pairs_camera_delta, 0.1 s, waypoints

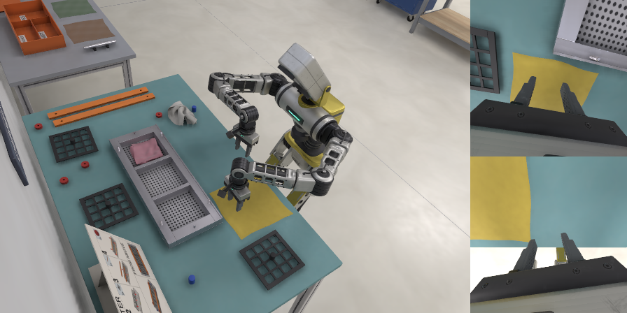R 33 -26 1595, -12 68 73, -72 -56 40, 49. L -2 183 1426, -9 68 73, -54 -65 53, 50. Base. Camera 1267, 9 -68 -73

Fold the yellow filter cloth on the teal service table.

R: position x=+57 y=+53 z=-13 rotation rx=-1.0 ry=+6.2 rz=+4.4 | L: position x=-11 y=+7 z=+14 rotation rx=+0.8 ry=-0.2 rz=+0.2 | base forward=+0 left=+0 turn_left=+0.0
